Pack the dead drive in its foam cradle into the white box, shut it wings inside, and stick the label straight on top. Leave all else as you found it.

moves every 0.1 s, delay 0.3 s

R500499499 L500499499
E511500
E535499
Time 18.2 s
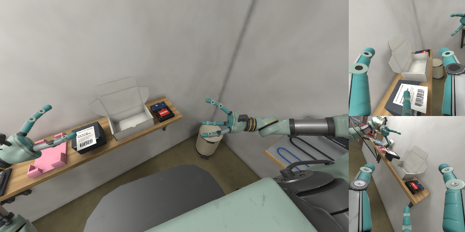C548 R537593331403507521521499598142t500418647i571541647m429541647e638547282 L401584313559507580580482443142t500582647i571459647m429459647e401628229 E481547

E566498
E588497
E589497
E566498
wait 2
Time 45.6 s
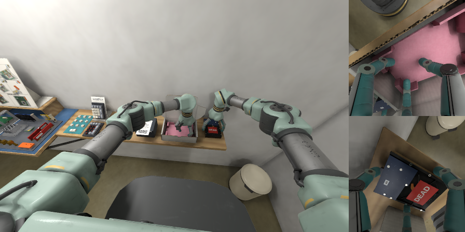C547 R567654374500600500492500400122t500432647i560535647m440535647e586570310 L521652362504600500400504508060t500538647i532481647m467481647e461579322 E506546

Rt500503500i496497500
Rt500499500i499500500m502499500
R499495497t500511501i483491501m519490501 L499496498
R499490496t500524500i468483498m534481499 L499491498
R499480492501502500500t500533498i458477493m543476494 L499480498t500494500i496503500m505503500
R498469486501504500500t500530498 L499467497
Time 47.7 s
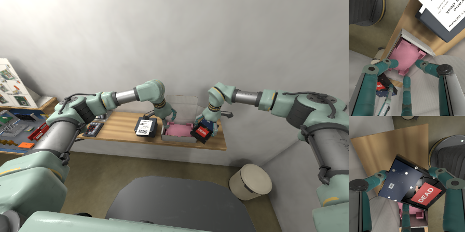C547 R549633356500600504426503433103t500446648i555528647m444529647e600557306 L490622357522596516419508558044t500530647i526485647m474485647e413570318 E506546

R473496496501526502500i454490492 L460486510512520498500
R470497497501525502500t500512499m546489493 L461485513513519498500
R467498500501525502500 L461486515514519498500
R462499505501525502500t500511500i454490492m547489493 L465486519514519499500
R457500510501525502500i453491492m547490493 L472487525515519499500
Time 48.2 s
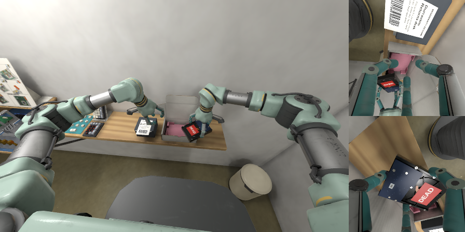C547 R538633354500600506407502463103t500446648i555528647m444530647e594560309 L474617360531592525439500579044t500530647i526485647m474485647e396572308 E506546

R455501513502524502500t500510500 L486489533514517499500
R457500514502522502500 L500493538512514500500
R465500512502518502500t500509499 L511495536509511500500
R475499509501513502500t500508499i452491491m548490492 L513497528507507501500
R485499505501508502500i452492491 L511497517505504500500
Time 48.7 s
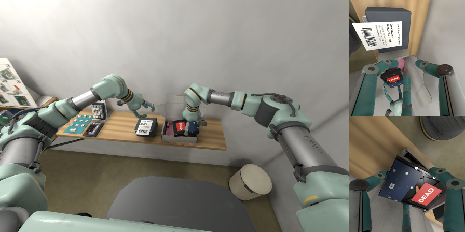C547 R522634359501600507400501497103t500447648i555529647m444530647e579564314 L464612371540585533459484590044t500530647i526485647m474485647e391574303 E506546

R493497501m548491492 L506497508503502500500
Rt500507500
Ri452492491
L501498498
hold
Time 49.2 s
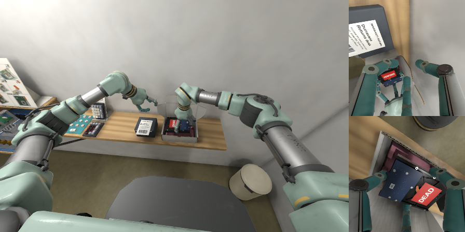C547 R515635361500600508400499509103t500447648i555529647m444531647e571565315 L467612379542584535466479592044t500530647i526485647m474485647e396575306 E506546

hold
hold
L502498498
R503496498 L503498497
hold
L503498498
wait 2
